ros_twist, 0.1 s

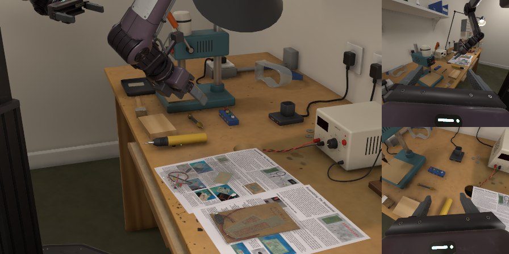R 208 -404 132, 67 -23 -71, -28 -96 4, 72. L 396 76 273, -17 -98 -7, -98 18 -11, 110. Camera -875 -1014 580, 80 45 -39, 48 -87 -2

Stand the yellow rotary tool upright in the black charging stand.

right_twist: {linear: {x: -0.036, y: 0.046, z: -0.117}, angular: {x: 0.16, y: 0.16, z: -1.06}}
right_gripper: {position: 0.072}
left_twist: {linear: {x: 0.000, y: 0.000, z: 0.000}, angular: {x: 0.00, y: 0.00, z: 0.00}}
left_gripper: {position: 0.110}
